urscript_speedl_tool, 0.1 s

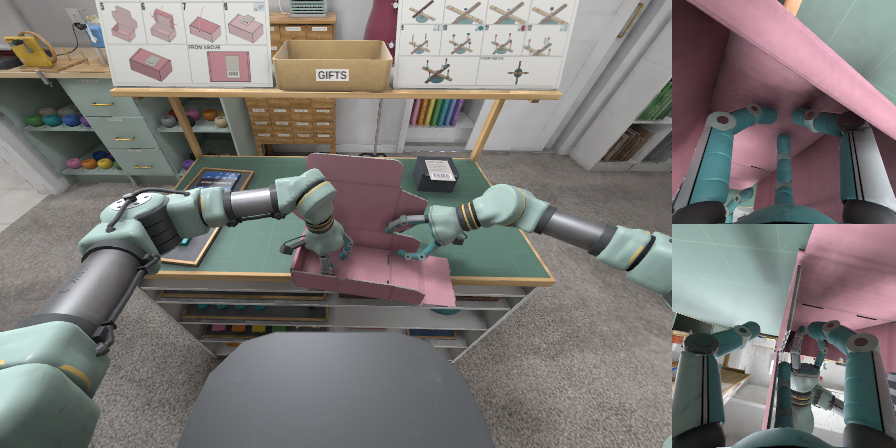R 159 480 415, -77 61 18, -39 -23 -89, 61, tips 0 -39 146, 33 19 146, -33 19 146. L -13 531 380, 14 99 7, -80 8 60, 28, tips 0 18 140, 16 -9 141, -26 -15 146. Base. Head 0 46. Camera 545, 0 72 69, 100 0 0

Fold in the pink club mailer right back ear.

speedl(in_tool([0.005, -0.023, -0.017, 0.37, 0.08, 0.39]), a=5) # right
rq_move(189) # right
set_thumb([0.000, 0.083, -0.023]) # right
set_index([-0.097, -0.059, -0.033]) # right
set_middle([0.102, -0.062, -0.043]) # right
speedl(in_tool([0.000, 0.000, 0.000, 0.00, 0.00, 0.00]), a=5) # left
rq_move(174) # left
set_thumb([0.000, 0.000, 0.000]) # left
set_index([0.000, 0.000, 0.000]) # left
set_middle([0.000, 0.000, 0.000]) # left
set_base([0.000, 0.000, 0.00])
set_head([0.00, 0.00])
